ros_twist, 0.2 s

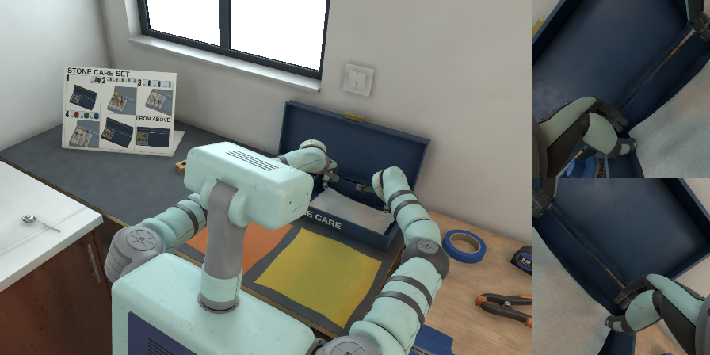R 766 -95 60, 14 0 -99, 99 0 14, 22, tips 13 22 105, 18 57 105, 3 57 105. L 766 105 60, 14 0 -99, -99 0 -14, 22, tips 13 -22 104, 17 -57 105, 4 -57 106. Base. Camera -281 -297 849, 70 42 -57, 54 -84 3

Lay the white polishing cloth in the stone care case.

right_twist: {linear: {x: -0.011, y: 0.000, z: 0.021}, angular: {x: 0.00, y: 0.00, z: 0.00}}
right_gripper: {position: 0.022}
right_thumb: {thumb_x: 0.000, thumb_y: 0.000, thumb_z: 0.000}
right_index: {index_x: 0.000, index_y: 0.000, index_z: 0.000}
right_middle: {middle_x: 0.000, middle_y: 0.000, middle_z: 0.000}
left_twist: {linear: {x: -0.011, y: -0.003, z: 0.025}, angular: {x: 0.00, y: 0.00, z: 0.00}}
left_gripper: {position: 0.022}
left_thumb: {thumb_x: 0.000, thumb_y: 0.000, thumb_z: 0.000}
left_index: {index_x: 0.000, index_y: 0.000, index_z: 0.000}
left_middle: {middle_x: 0.000, middle_y: 0.000, middle_z: 0.000}
cmd_vel: {linear: {x: 0.000, y: 0.000}, angular: {z: 0.00}}
